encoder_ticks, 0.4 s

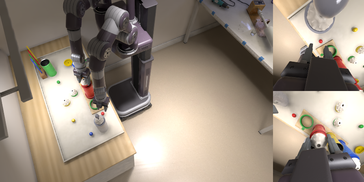R joints -47 65 -7 102 -2 9 3, 377 146 1017, 13 12 -98, 72 -69 0, 56. L joints 31 25 75 71 46 0 -29, 342 358 962, 13 8 -99, 74 -67 4, 39. Torso joints 939. Base. Camera 362 883 2101, -22 -42 -88, -89 46 0
1516,2791,1971,3214,2022,2147,2078,56,2400,2329,2901,2861,2575,2047,1718,39,939,0,0,2048

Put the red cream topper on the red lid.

1517,2793,1974,3217,2020,2139,2079,52,2396,2330,2899,2863,2576,2046,1720,39,939,0,0,2048
